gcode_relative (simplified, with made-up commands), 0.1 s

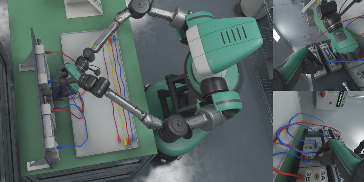R 762 9 108, 84 20 -50, -1 93 37, 0, tips 18 40 125, 16 57 127, 7 45 63, -10 42 56, -22 42 51. L 758 1 262, 85 0 -52, 1 100 0, 0, tips 11 -41 124, 17 -49 125, 7 -44 67, -10 -42 60, -22 -41 54. Base. Camera 720 570 1592, -19 -33 -93, -97 20 13

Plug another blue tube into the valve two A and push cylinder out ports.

T1 M100 (middle) 0.0 0.0 1.0
T2 G91 G1 X0.0 Y0.0 Z0.0 A0.0 B0.0 C0.0 S0.4
